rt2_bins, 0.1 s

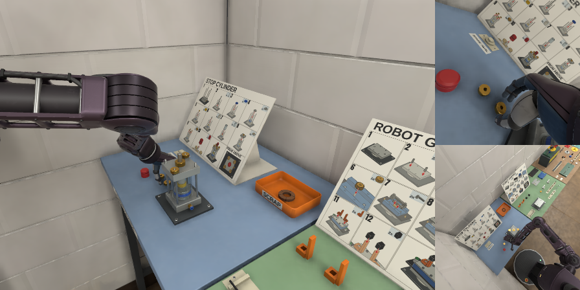R 492 -13 874, 0 0 -100, 97 24 0, 33, tips 12 17 104, 20 62 106, 5 62 105, -8 33 55, -18 33 50. Base. Camera 275 -691 1328, 46 77 -44, 86 -52 -1

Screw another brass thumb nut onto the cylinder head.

0 128 128 127 128 128 128 151 128 128 128 128 128 128 128 128 128 128 128 128 128 128 128 128 128 128
